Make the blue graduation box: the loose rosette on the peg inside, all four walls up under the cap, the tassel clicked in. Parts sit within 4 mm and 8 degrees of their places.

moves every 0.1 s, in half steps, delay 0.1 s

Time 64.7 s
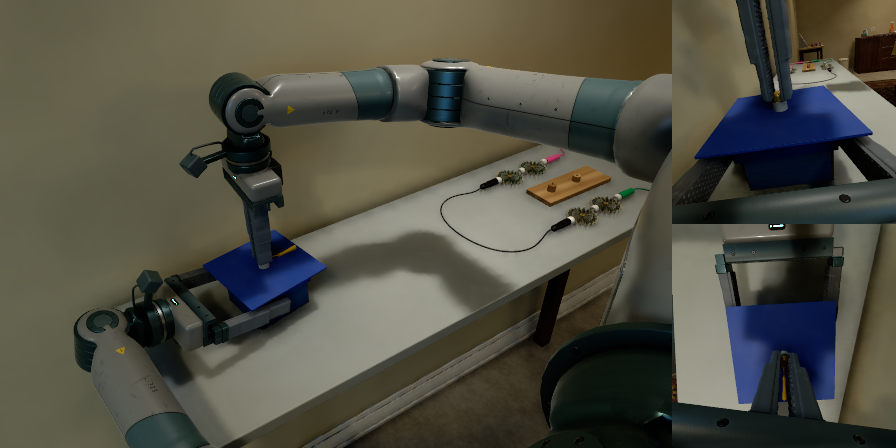C535 R464637420500600500451500587010e542580451 L462650419574521564565500424128e469643313

L411472419
R502502498500500500526 L408466415e444468466
R502500500 L416448424
R502496500 L429428436
L448428451
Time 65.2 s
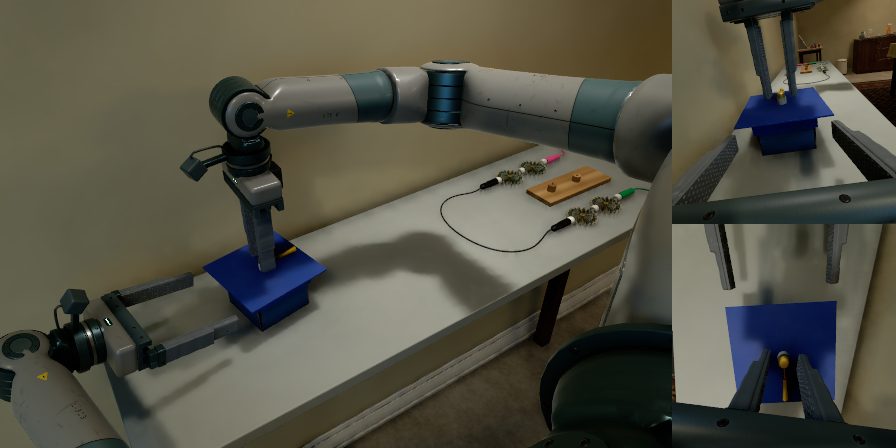C535 R464638420500600500451500587036e542580451 L443642403574521564565500424128e458638305

R502492498 L467438467
R502478498 L483462480e476480489
R502456498
R502426500 L499492496
R502402500e490422503
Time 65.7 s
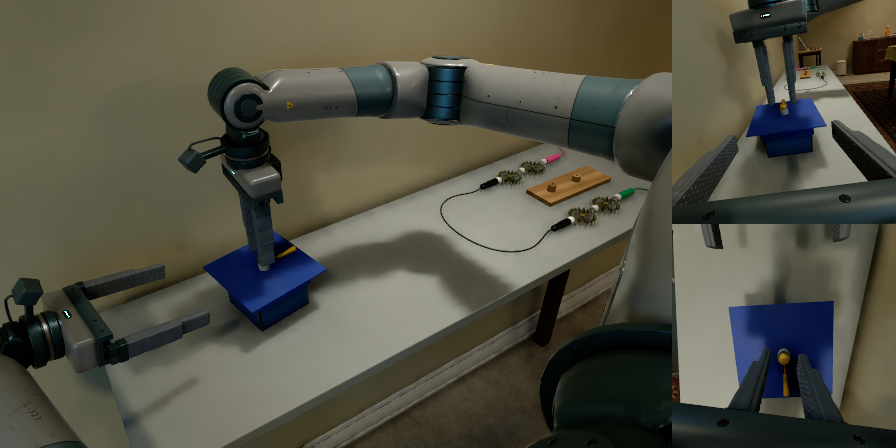C535 R464633420500600500451500587036e542578451 L437633397574521564565500424128e452634301

R502388500e492404503 Le497496505
R504388499e494390503 Le497496507
R504406499e493412497
R502428500e497438496
R502458498
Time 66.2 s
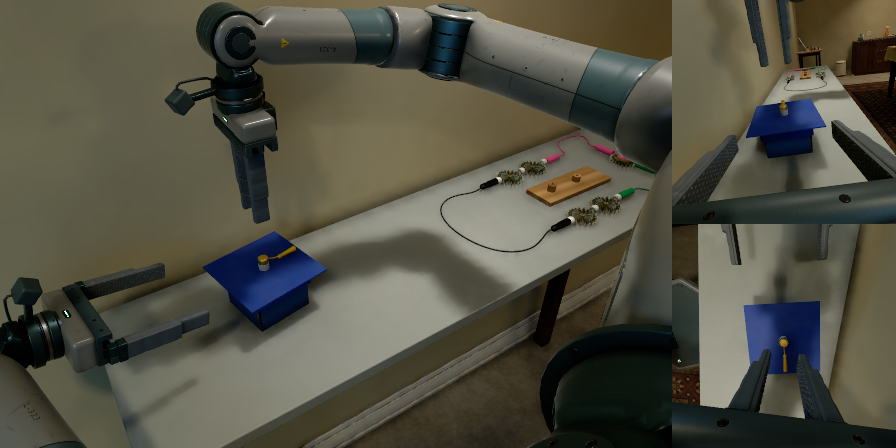C535 R464612420500600500451500587036e541560452 L437633397574521564565500424128e452634301

hold
R502492500
R502496500
hold
hold
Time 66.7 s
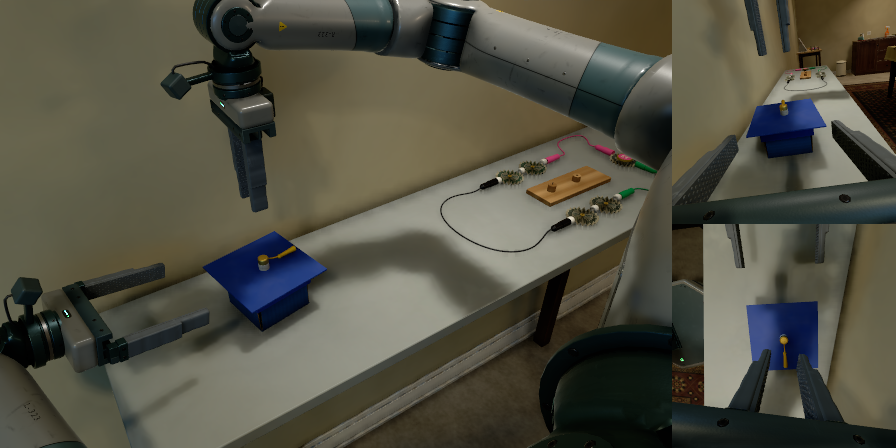C535 R464609420500600500451500587036e541556452 L437633398574521564565500424128e452634301

hold
hold
hold
hold
hold
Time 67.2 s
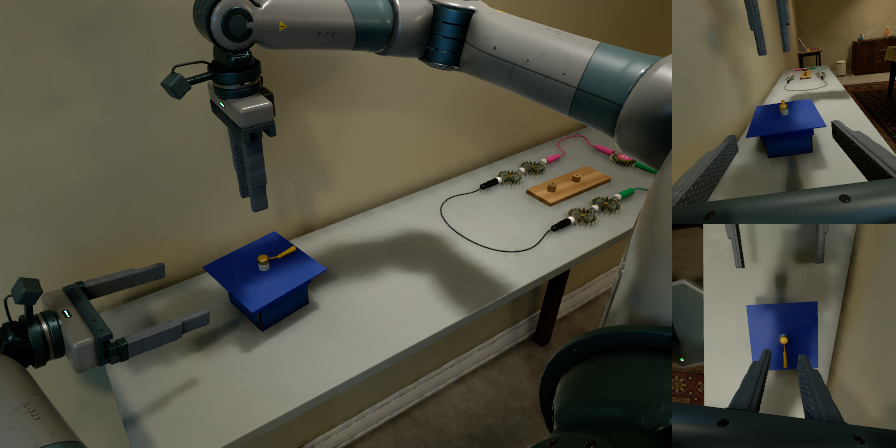C535 R464609420500600500451500587036e541556452 L437633398574521564565500424128e452634301

done
